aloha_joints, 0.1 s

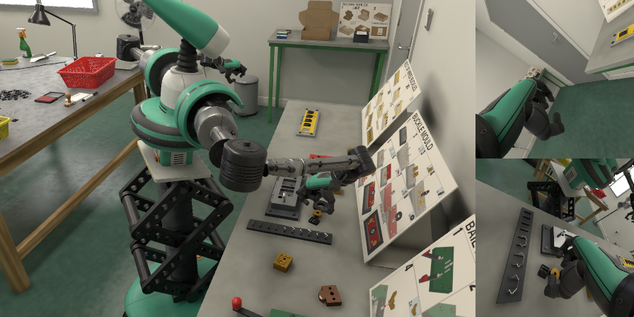R joints 80 104 -82 107 125 -94 -116, 278 -438 45, 1 0 -100, -44 90 0, 23, tips 16 21 106, 17 73 108, 7 44 74, -10 40 66, -21 39 59. L joints 79 117 -80 133 38 -34 51, 442 468 129, 37 24 -90, -92 -4 -39, 14, tips 17 -27 106, 17 -67 108, 6 -44 74, -10 -40 66, -21 -39 60. Torso joints 222. Base. Camera -275 -1135 731, 35 79 -51, 91 -41 -1
[1.386, 2.043, -1.393, 2.319, 0.658, -0.590, 0.895, 0.14, 0.017, -0.027, 0.106, 0.017, -0.067, 0.108, 0.006, -0.044, 0.074, -0.010, -0.040, 0.066, -0.021, -0.039, 0.060, 1.393, 1.818, -1.437, 1.865, 2.181, -1.640, -2.026, 0.24, 0.016, 0.021, 0.106, 0.017, 0.073, 0.108, 0.007, 0.044, 0.074, -0.010, 0.040, 0.066, -0.021, 0.039, 0.059, 0.222, 0.000, 0.000, 0.000]

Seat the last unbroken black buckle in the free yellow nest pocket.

[1.386, 2.042, -1.392, 2.319, 0.658, -0.590, 0.895, 0.14, 0.017, -0.027, 0.106, 0.017, -0.067, 0.108, 0.006, -0.044, 0.074, -0.010, -0.040, 0.066, -0.021, -0.039, 0.060, 1.371, 1.799, -1.463, 1.850, 2.168, -1.604, -2.054, 0.24, 0.016, 0.020, 0.107, 0.017, 0.073, 0.108, 0.007, 0.044, 0.074, -0.010, 0.040, 0.066, -0.022, 0.039, 0.058, 0.221, 0.000, 0.000, 0.000]
